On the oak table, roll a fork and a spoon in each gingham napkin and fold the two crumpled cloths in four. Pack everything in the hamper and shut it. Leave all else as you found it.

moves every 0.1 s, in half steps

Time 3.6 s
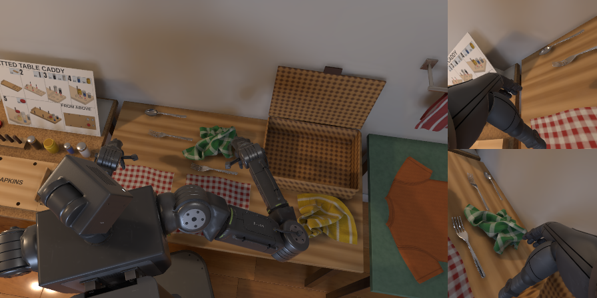C563 R518809398500600500474500597081t513490603i518589604m503590605r489590602l476588586e549759306 L408817400500600500526500403081t513510603i518411604m503410605r489410602l476412586e389793309

R498498498 L498498498
hold
R494498498 B501500498
R490498498500498500500 B502499496
R484498501500496500500 L500500498 B502498493
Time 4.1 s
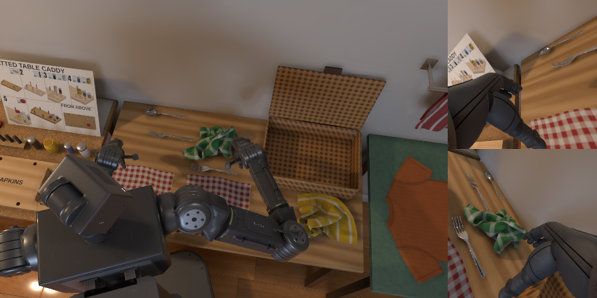C563 R518809398500600500474500597081t513490603i518589604m503590605r489590602l476588586e549759306 L408816401500600500525500403081t513510603i518411604m503410605r489410602l476412586e389793310

R480498503 B503498491
R476500503500494500500 B504498489
R472498503500494500500 B504498488
R466498504500492500500 B504497486
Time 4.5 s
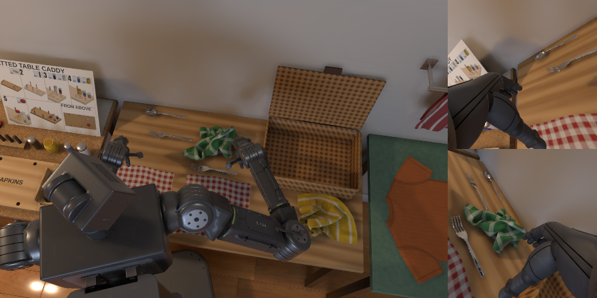C563 R519809398500600500475500597081t513490603i518589604m503590605r489590602l476588586e551760306 L413817404500600500522500402081t513510603i518411604m503410605r489410602l476412586e391793313

R462498502500492500500 B505497484
R458498504502490500500 B506496482
R454498506502490500500 B507496481
R452498508500490500500 B507495480
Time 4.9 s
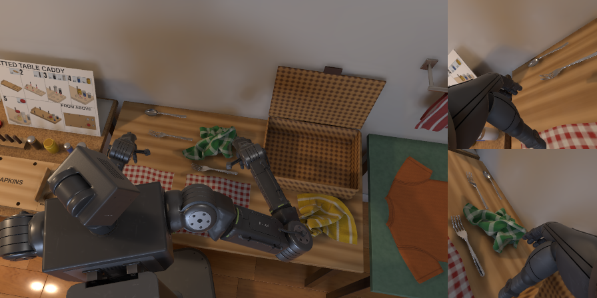C563 R519809398500600500475500597081t513490603i518589604m503590605r489590602l476588586e552761306 L420817408500600500517500401081t513510603i518411604m503410605r489410602l476412586e393793318

R448498506500490500500 B508495478
R446498506500488500500 B508495477
R444498506500488500500 B508496476
R442498507500486500500 B508495476
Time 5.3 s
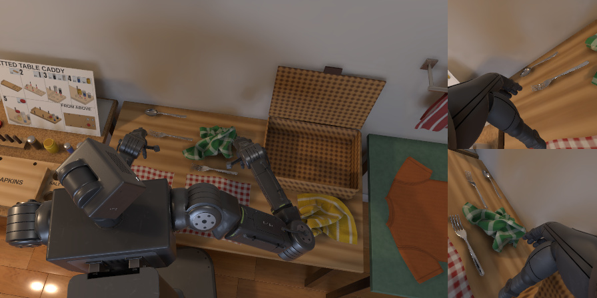C563 R519809398500600500475500597081t513490603i518589604m503590605r489590602l476588586e554763307 L430817412500600500510500401081t513510603i518411604m503410605r489410602l476412586e396793324

R440498507500486500500 B508495476
R440498509500486502500 B508495476
R440498509500488502500 B508495475
R438498509502488502500 B509495475
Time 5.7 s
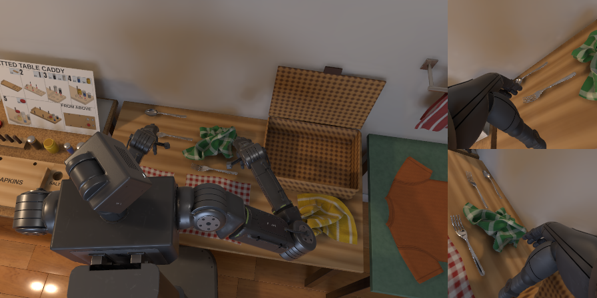C563 R519809398500600500475500597081t513490603i518589604m503590605r489590602l476588586e556765307 L440817417500600500503500400081t513510603i518411604m503410605r489410602l476412586e400793331

R440498509502488500500 B509495476
R440498509500486500500 B508495477
R442498509500486500500 B507495477
R444498506500488500500 B507495478
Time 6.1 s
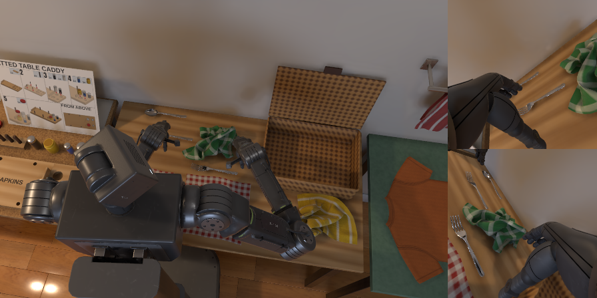C563 R519809398500600500475500597081t513490603i518589604m503590605r489590602l476588586e556769308 L450817420500600500496500400081t513510603i518411604m503410605r489410602l476412586e405793338

R448498504500488500500 B507495479
R450498506500490500500 B507496480
R454498506500490500500 B507496481
R456498506500490500500 B506497483
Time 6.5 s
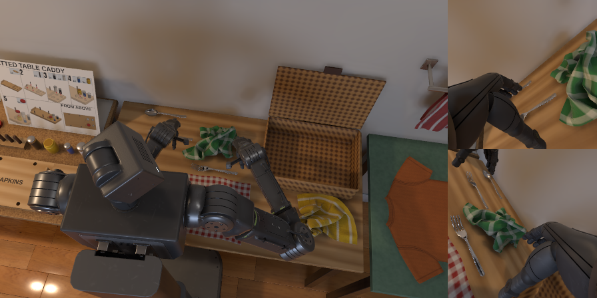C563 R519809398500600500475500597081t513490603i518589604m503590605r489590602l476588586e556772308 L459817422500600500490500400081t513510603i518411604m503410605r489410602l476412586e409793343

R460498506502492500500 B505497485
R464498504500492500500 B504497487
R468496503500494502500 B504497488
R474498503500494502500 B503498490
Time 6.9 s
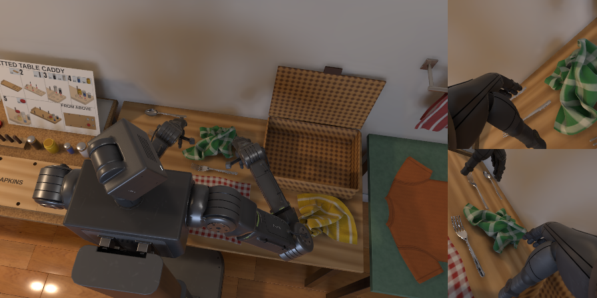C563 R519809398500600500475500597081t513490603i518589604m503590605r489590602l476588586e556774309 L465817423500600500486500401081t513510603i518411604m503410605r489410602l476412586e412793346

R478498503 B503499493
R482500501500496500500 B502499495
R486498499
hold
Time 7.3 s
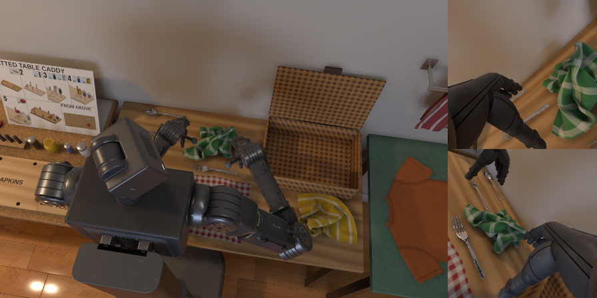C563 R518809399500600500474500597081t513490603i518589604m503590605r489590602l476588586e556775309 L467817424500600500485500401081t513510603i518411604m503410605r489410602l476412586e413793347

hold
hold
hold
R490508500500504500500t500501500i500499500m500499500r500499500l500499500 L490504506t500499500i500501500m500501500r500501500l500501500
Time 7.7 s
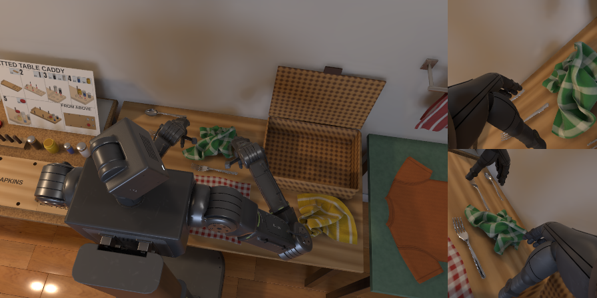C563 R518809398500600500474500596081t513490603i518589604m503590605r489590602l476588586e556775309 L467817424500600500485500401081t513510603i518411604m503410605r489410602l476412586e413793347

R480516501500510500500t500506501i500494501m500493500r500493500l500495503 L483510513t500494501i500506501m500507500r500507500l500505503e479500517
R466526502500516500500t500511501i500488501m500488500r500488500l500492504 L473518519t500489501i500512501m500512500r500512500l500508504e463500528
R456534504500522500500t500515501i500486501m500488500r500488500 L465522526t500485501i500514501m500512500r500512500e459498528
R452538504500524498500t500513500i500488500m500488500r500488500l501493503 L459526530t500487500i500512500m500512500r500512500l501507503
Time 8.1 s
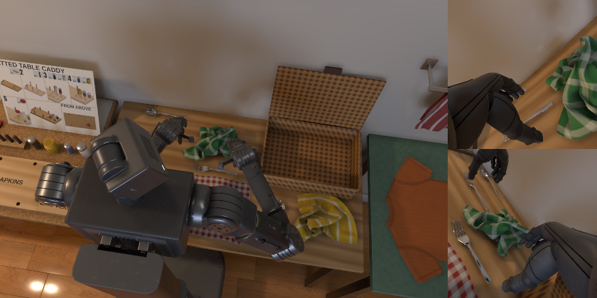C563 R513814399499600499482500598062t513502605i518576606m503578605r490578602l476580590e551780309 L463820427500600500485500401062t513498605i518424606m503422605r490422602l476420590e409793350

R450540504500526498500t500512500i500489500m500488500r500488500l501492502 L457526534t500488500i500511500m500512500r500512500l501508502
R450542502502526498500t500501500i500500499m500499500r500494500l500492502 L457526532t500497500i500501500m500501500r500507500l500508502
R450542502502526500500t500511500i500495500m500497500r500494500l500491501 L459526532t501485499i500508500m500505500r500507500l500509501
R450542502502524500500t500502500i500498500m500498500r500498500l500498500 L459526532t500496500i500504500m500504500r500503500l500504500
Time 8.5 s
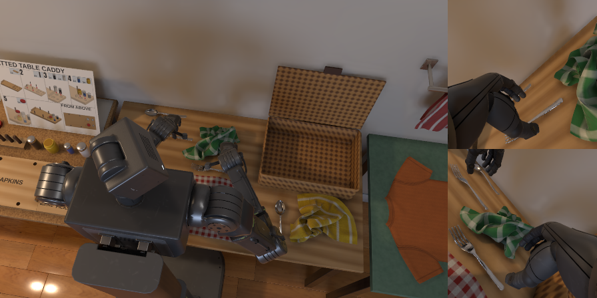C563 R505821400500600500497500600046t513511605i518569605m503571605r490568602l477570592e540787309 L457824433500600500485500401043t513486604i518432606m503429605r490432602l477430592e405793353

R450542504500524500500t500504500i500495500m500495500r500497500l500496500 L459526532t500492499m500504499r500503500l500504500e465494524
R452540504500524500500m500495500 L461524532t501481496i500511498m500509499e457492532
R456536504500522500500t501513498i500494499m500497499 L463524530t499502500i500500499m500502500e452488536
R464530502500518500500t500501500i500499500m500498500 L471520523i500498500e457488532
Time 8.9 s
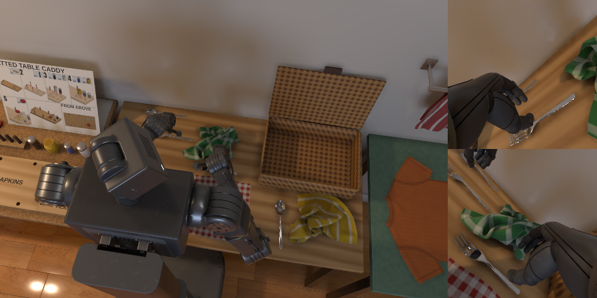C563 R498827401500600500510500600034t513518604i518564605m503566605r490566602l477568592e529792309 L451828438500600500485500401027t513477603i518439605m503436605r490434602l477432592e399792357

R470522501500514498500 L477514517e465488526
R482514499 L484508511
hold
R496502498
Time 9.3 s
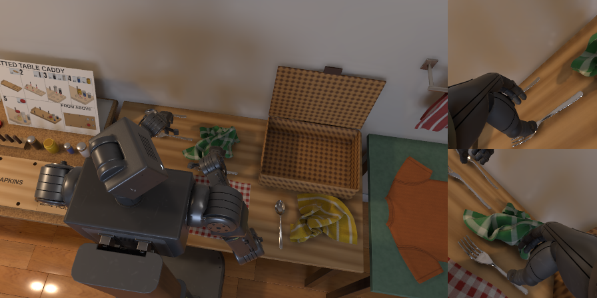C563 R495830401500600499514500599039t513514605i518565605m503566605r490566602l477568592e523793310 L448830440500600500485500401039t512486604i518435605m503435605r490434602l477432592e394790360

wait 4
L500498496
R500498498
hold
hold
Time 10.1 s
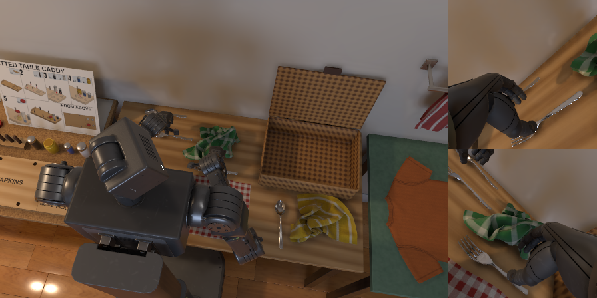C563 R495829401500600500514500599039t513514605i518565605m503566605r490566602l477568592e523793310 L448830440500600500485500401039t512486604i518435605m503435605r490434602l477432592e394790360

hold
R500506498t500501500r500496500l500496500 L500504498t501499500r500504500l500504500e494498504
R500514498t501510498i500495499m500497499 L500512498t501490499i500505500m500502500e490496508
R500522498t500502500i500498500m500498500r500498500l500499500 L498522498t500498500i500502500r500502500l500501500e488496511
R498528498t500507499i500496500m500497500r500498500l500499500 L498528498t500493499i500504499r500501500l500501500e488496509
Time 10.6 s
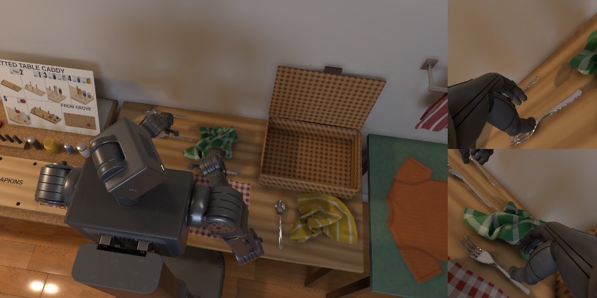C563 R495832401500600500514500599032t513519604i518562605m503564605r490563602l477565592e523793309 L448832440500600500485500401032t513481604i518438605m503436605r490437602l477435592e393790361

R498534496t501517496i500491499m500494499 L498532498t501483496i500510498m500506499e494498506
R498534498t500502500i500499500m500499500 L500534500t500499500i500501500m500501500e498498502
R500536496t500494501m500499500 L498536500t500506501m500501500e500498504
R500536498 L500536498e498496506
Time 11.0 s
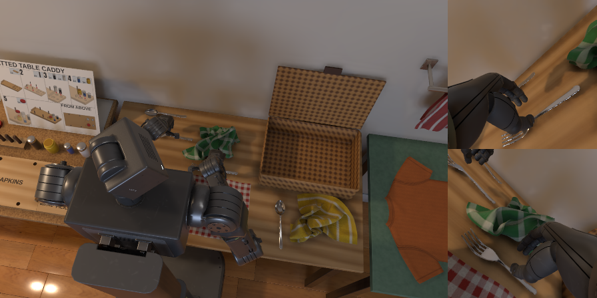C563 R495838401500600499514501599027t513521604i518560605m503561605r490562602l477564592e522794309 L448838440500600500485500401027t513479604i518440605m503439605r490438602l477436592e392790362

R500536498 L500536498e494496508
R500536498 L498534498e494494510
R500534498 L498534498
R500534498 L498534498
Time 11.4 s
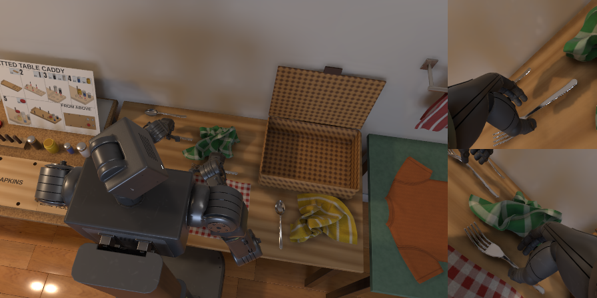C563 R495843401500600500514500599031t513517604i518561605m503561605r490562602l477564592e522794309 L448843440500600500485500401031t513483604i518439605m503439605r490438602l477436592e392789363

R498532498 L500532498
R498530498 L500530498
R498526498 L500526500
R500520498 L500520500
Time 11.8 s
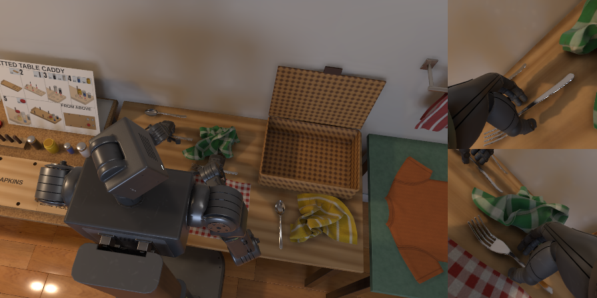C563 R495848401500600499514500599031t513517604i518561605m503561605r490562602l477564592e521794309 L448848440500600500485500401031t513483604i518439605m503439605r490438602l477436592e393789363

R500512498
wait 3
R500500498 L500500498
hold
R500502498 L500502498
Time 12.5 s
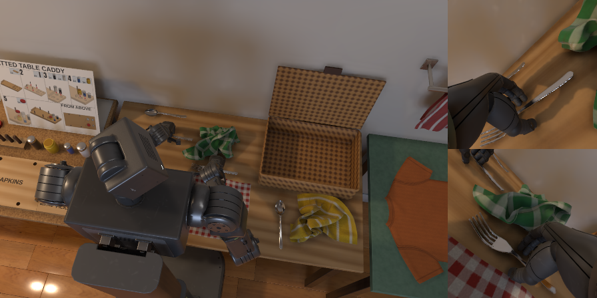C563 R495850401500600500514500599031t513517604i518561605m503561605r490562602l477564592e520794309 L448850440500600500485500401031t513483604i518439605m503439605r490438602l477436592e394789363

L498502500
R500504498 L498504500
hold
L500506500
R500506498m500501500
